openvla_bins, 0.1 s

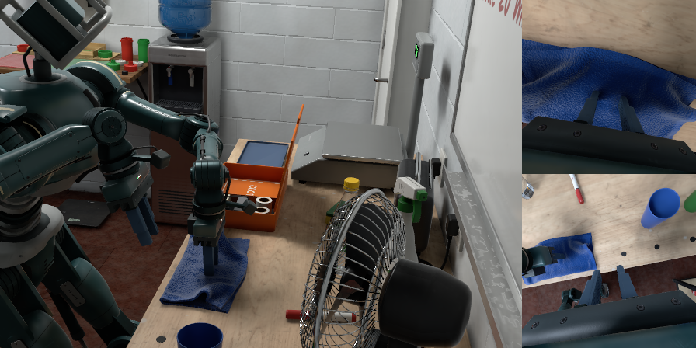R -201 106 1163, 30 90 32, -13 37 -92, 28. L -107 195 1408, 0 93 38, -13 37 -92, 36. Base. Camera 1612, 4 -93 -38

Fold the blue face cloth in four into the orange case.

128 128 128 128 128 129 66 128 128 128 128 128 128 61 128 128 128
